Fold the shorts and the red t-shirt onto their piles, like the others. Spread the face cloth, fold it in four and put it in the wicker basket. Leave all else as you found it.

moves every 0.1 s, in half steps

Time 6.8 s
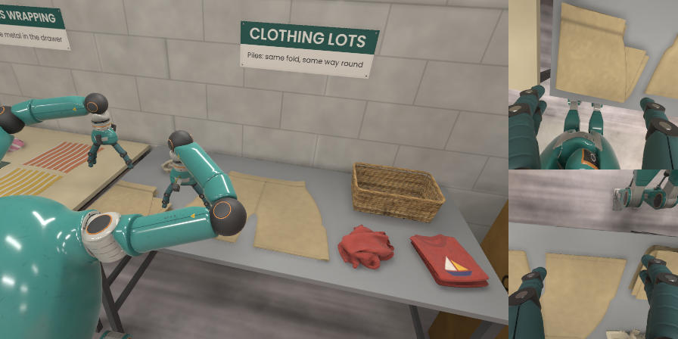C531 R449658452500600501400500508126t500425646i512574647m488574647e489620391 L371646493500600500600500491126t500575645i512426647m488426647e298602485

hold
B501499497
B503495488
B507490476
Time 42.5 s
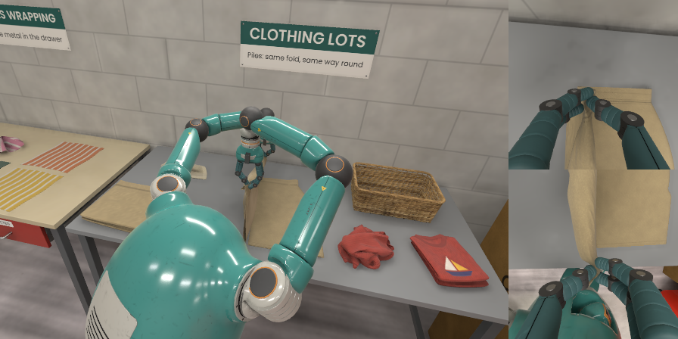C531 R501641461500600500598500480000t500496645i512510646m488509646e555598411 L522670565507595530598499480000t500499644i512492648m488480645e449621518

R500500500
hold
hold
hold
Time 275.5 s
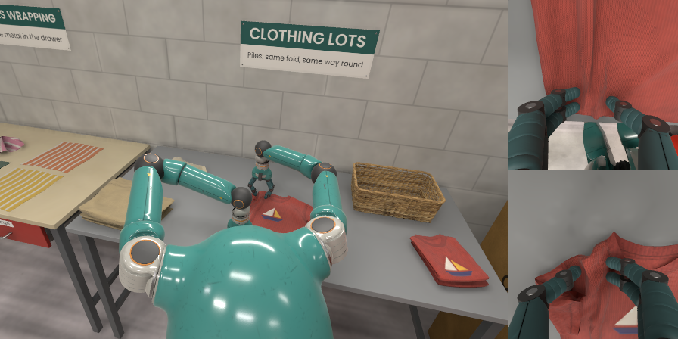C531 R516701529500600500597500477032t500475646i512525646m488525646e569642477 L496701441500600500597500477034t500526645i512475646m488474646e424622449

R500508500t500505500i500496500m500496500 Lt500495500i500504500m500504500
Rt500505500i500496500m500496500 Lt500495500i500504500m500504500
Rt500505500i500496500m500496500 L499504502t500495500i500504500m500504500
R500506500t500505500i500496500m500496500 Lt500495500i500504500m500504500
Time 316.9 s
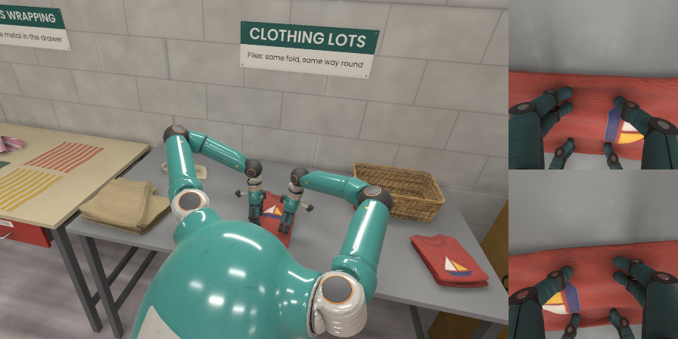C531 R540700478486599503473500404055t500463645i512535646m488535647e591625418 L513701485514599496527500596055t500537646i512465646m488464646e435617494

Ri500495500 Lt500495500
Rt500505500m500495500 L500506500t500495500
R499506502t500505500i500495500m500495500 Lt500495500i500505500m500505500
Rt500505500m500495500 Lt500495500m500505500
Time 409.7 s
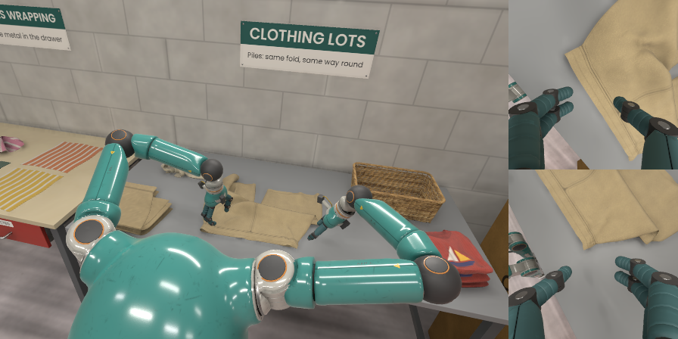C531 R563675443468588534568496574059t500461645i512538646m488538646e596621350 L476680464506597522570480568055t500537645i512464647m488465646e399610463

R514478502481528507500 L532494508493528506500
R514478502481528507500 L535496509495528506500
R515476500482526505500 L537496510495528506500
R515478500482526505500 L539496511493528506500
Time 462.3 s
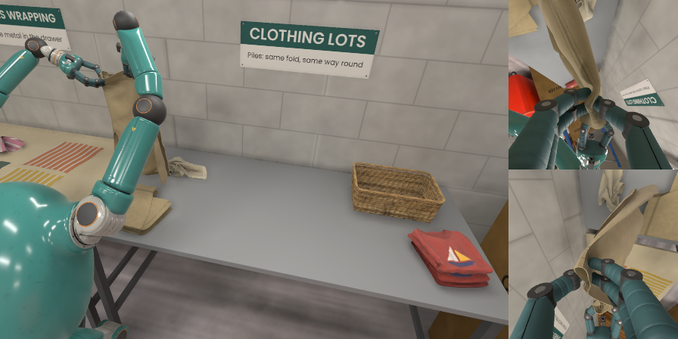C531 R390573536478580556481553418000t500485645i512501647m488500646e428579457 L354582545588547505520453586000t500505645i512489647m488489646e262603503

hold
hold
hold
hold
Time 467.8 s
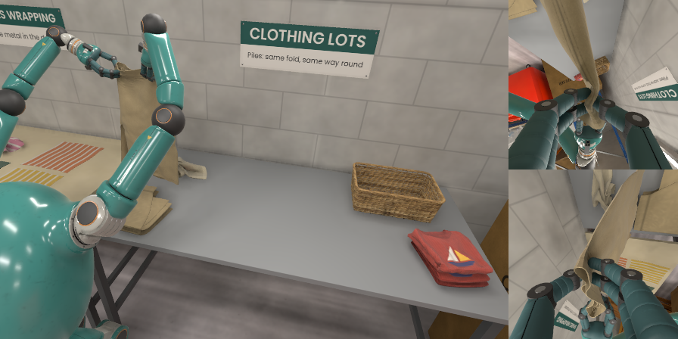C531 R407571530468577556468547418000t500485645i512501646m488500646e442583451 L372572543587548490532458585000t500505645i512489647m488488646e289594503

hold
hold
hold
hold
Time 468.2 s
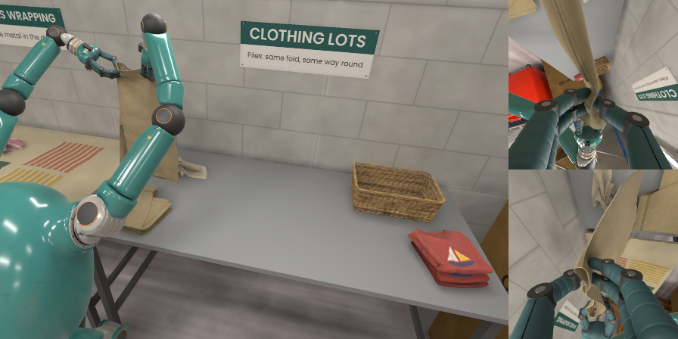C531 R407571530468577556468547418000t500485645i512501646m488500646e442583451 L372572543587548490532458585000t500505645i512489647m488488646e289594503

hold
hold
hold
hold
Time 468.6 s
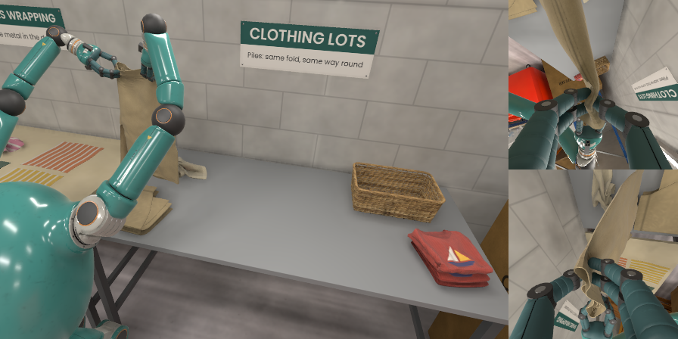C531 R407571530468577556468547418000t500485645i512501646m488500646e442583451 L372572543587548490532458585000t500505645i512489647m488488646e289594503

hold
hold
hold
hold
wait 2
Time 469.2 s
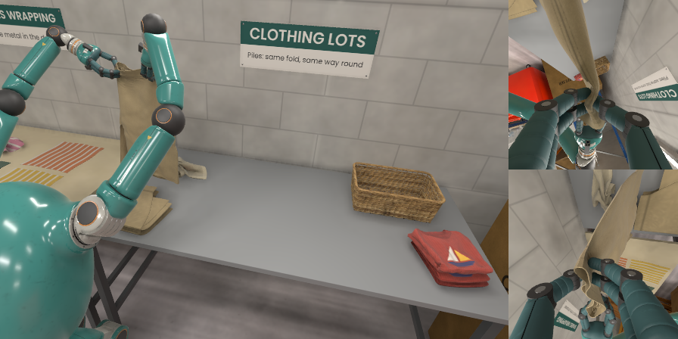C531 R407571530468577556468547418000t500485645i512501646m488500646e442583451 L372572543587548490532458585000t500505645i512489647m488488646e289594503

hold
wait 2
R497510492499502502500 L497510492499500502500
R493522481 L494522484
R490532473497500501500 L489532475498500504500
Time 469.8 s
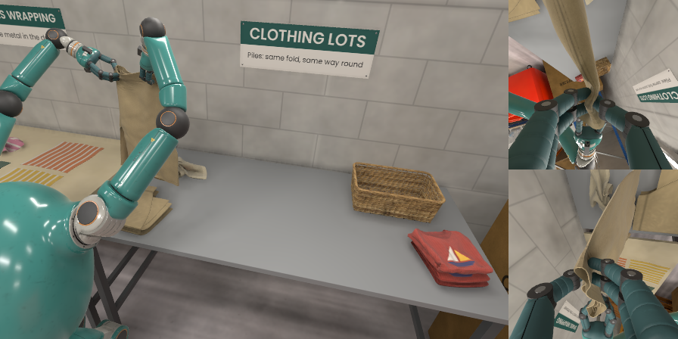C531 R406575527468577556467546418000t500485645i512501646m488500646e445584449 L371576541587549490533459585000t500505645i512489647m488488646e285596504

R487540466495498502500e538526489 L485540467496500505500
R485542460494500504500 L483542459496498505500
R484538458495500502500 L484540458496498505500
R483532455495500502500 L483534455495500506500
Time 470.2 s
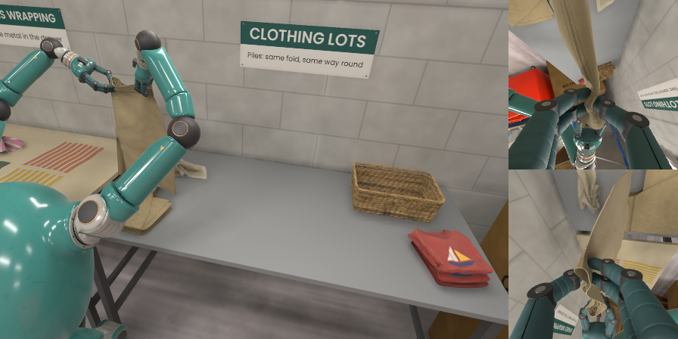C531 R403584518467578553467543416000t500485645i512501646m488500646e454590446 L368585532585552490533463587000t500505645i512489647m488488646e272602506

R483530455492500503500 L481530454494500508500
R482528452491498505500 L482526452494500508500e457502487
R480526451492498503500e519518491 L480526451494498508500
R479524449492500503500e516516494 L479526449494498508500
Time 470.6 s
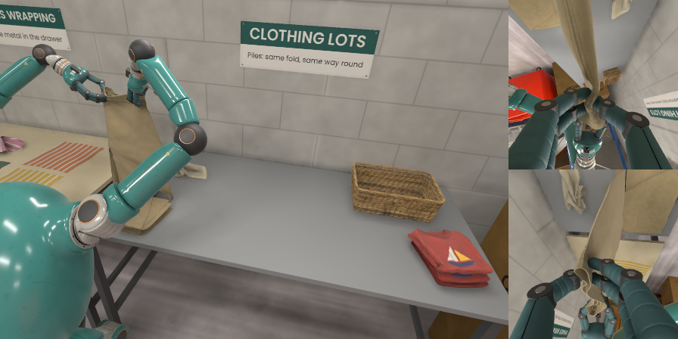C531 R399590508465580548466537414000t500485645i512501646m488500646e459593442 L364591522582556489534468589000t500505645i512489647m488488646e262603503

R479526449490500502500 L479526449494500508500
R482524448492500503500 L481522450494500508500
R481524450492500503500 L482522448494500508500
R480522447489500504500 L480522447494500508500
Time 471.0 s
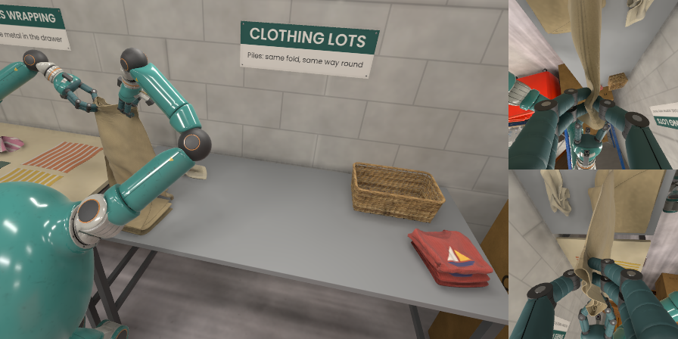C531 R395596496464582543465531412000t500485645i512501646m488500646e462595438 L359596510578561487535474590000t500505645i512489647m488488646e255603501

R479520449489500504500 L478522448493498510500
R479522449491500505500 L479522449491498509500
R481524450491498505500 L481524450492500507500
R484528453490498502500e511514494 L482528452494500508500t500476485
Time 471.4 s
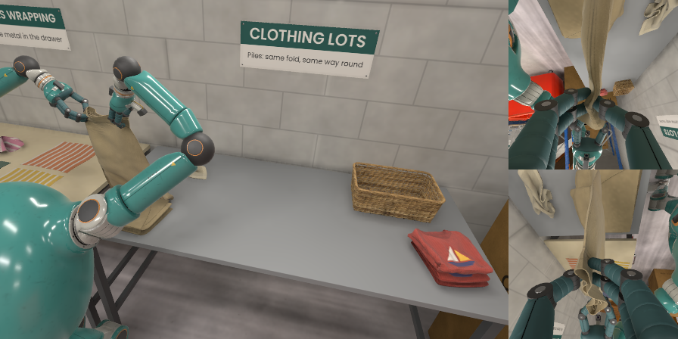C531 R390601485461584538465524410000t500485645i512501646m488500646e465597435 L355602499575565484535481592000t500505645i512489647m488488646e249604498

R484532458492500503500 L484532458494500508500
R484538462492500503500 L484538462494500508500
R486542463492500503500 L486542463493500506500
R487546466492500503500 L485544465493500506500e474508486
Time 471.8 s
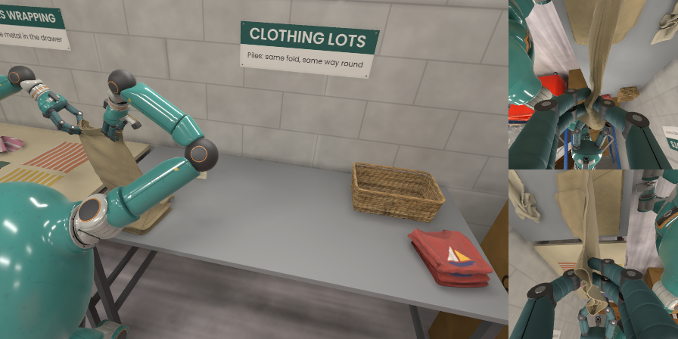C531 R387610477459585533464518409000t500485645i512501646m488500646e468600432 L351611490571568482536487593000t500505645i512489647m488488646e244605495

R487548466492500503500 L485548465493500506500e476506485
R487548466492500503500 L487548466493500506500
R487546466492500503500 L486548467493500506500
R488546468492500503500 L488548468493500506500
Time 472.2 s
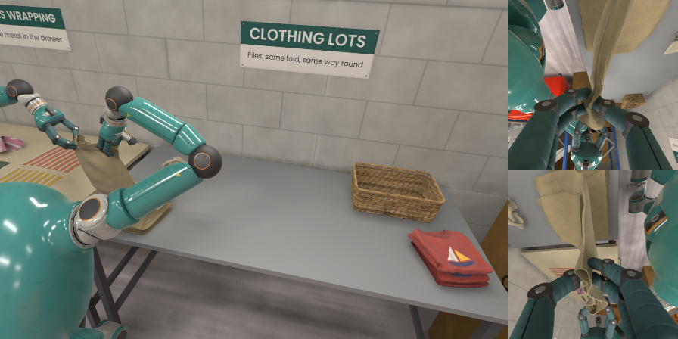C531 R384621469458586528463512408000t500485645i512501646m488500646e471603428 L348622483569569478536493593000t500505645i512489647m488488646e239607492

R488546468492498503500 L488546468493500506500
R489542471492498503500 L488542473494500504500
R491536476494500504500 L490536478494500504500
R494526484495500502500 L492526483
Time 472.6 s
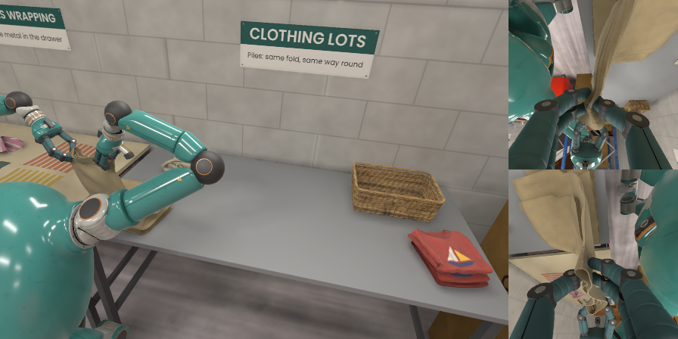C531 R382630463456586524464507407000t500485645i512501646m488500646e473606425 L346631477567570475536499593000t500505645i512489647m488488646e236610491

R496518489 L494518489497500503500
R498510495497500501500 L498510495
R499502497
hold
hold
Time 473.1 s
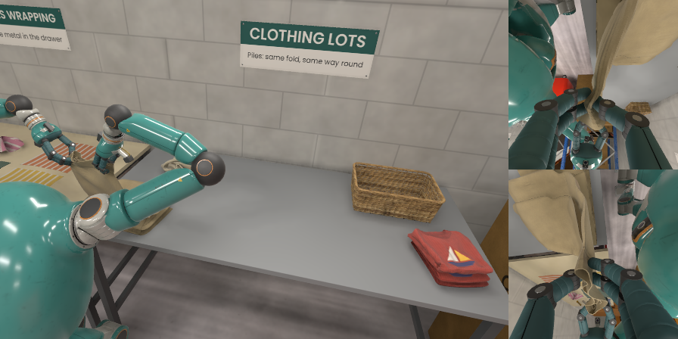C531 R381631462455587522464505407000t500485645i512501646m488500646e473606424 L346632476566571475536500593000t500505645i512489647m488488646e235611490

hold
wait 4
R503484508 L501486507
R507468519503500499500 L506470516503500499500
R512450527504498500500 L508454526505500498500
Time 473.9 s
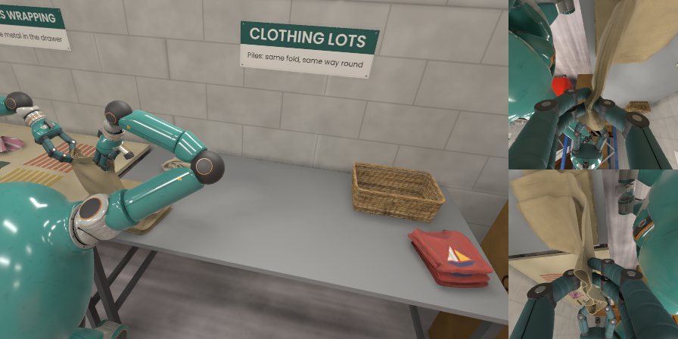C531 R382628464455587523464506407000t500485645i512501646m488500646e472606426 L346629478566571475536499593000t500505645i512489647m488488646e236610491

R513438534505498498500e487482518 L510442531505498498500
R514432537505498498500 L512436532503496497500
R515434535505498498500 L514434533504496495500e525476507
R515436533505498498500 L514436533506498496500e528474506
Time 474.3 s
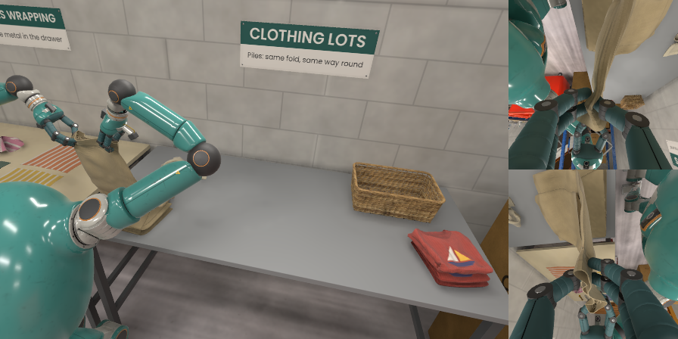C531 R385614472456586525466510407000t500485645i512501646m488500646e469602430 L349616485569570479534495594000t500505645i512489647m488488646e241606493

R515438533505498498500 L515436531505498498500
R515440533506498501500 L513434530503496497500
R515440533507498503500 L514430528503496497500
R517438534506496507500 L515428529
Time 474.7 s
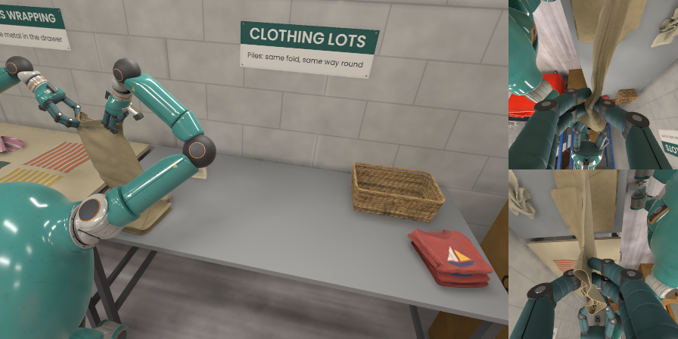C531 R388600479455585528468514406000t500485645i512501646m488500646e465598436 L352601492570569482532492594000t500505645i512489647m488488646e248601495

R521434536504496511500 L519428531503498499500
R523434537505496513500 L519428531501496498500
R522438534505496513500e486486511 L518428528501496498500
R520446529505496513500 L517428525501496498500
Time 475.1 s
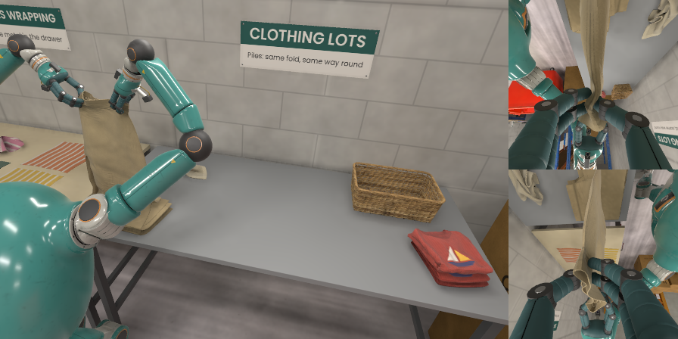C531 R393586487447580529470514406000t500485645i512501646m488500646e462596439 L356585498571569484531491595000t500505645i512489647m488488646e259594497

R515454525505496513500 L517430521501496498500
R511470518505496513500 L514434513501496498500
R507484510503494517500 L513438506500496500500
R498496504501494522500 L512442499497494501500
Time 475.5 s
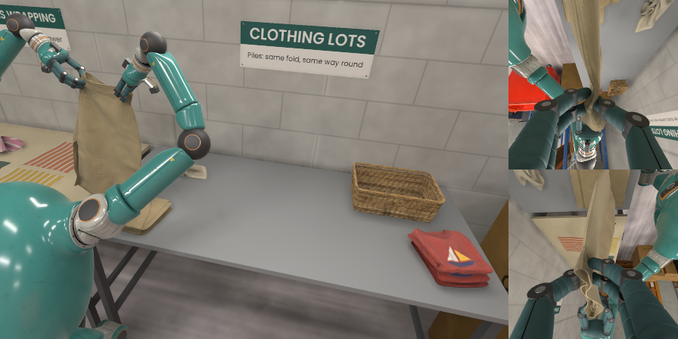C531 R395579491437572528472513405000t500485645i512501646m488500646e462596441 L359570501572568485528491595000t500505645i512489647m488488646e270586495

R493502501500494529500 L510446493495494502500
R483506499498494532500 L508448488495496502500
R477510498498494532500 L507452484495496502500
R475514497498494528500 L506460483495496502500
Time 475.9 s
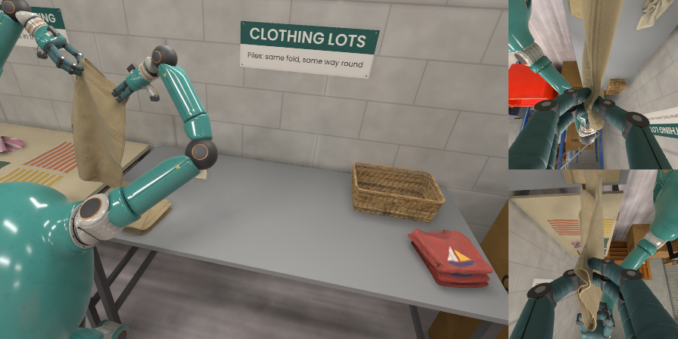C531 R391579491421556525474506404000t500485645i512501646m488500646e467603438 L361559499571569485525495597000t500505645i512489647m488488646e279579490

R475514497498496523500 L504466482497496503500
R477512496500496520500 L502474486497496501500
R485510495500496513500 L501482489497498501500
R493506497499498506500 L501492494
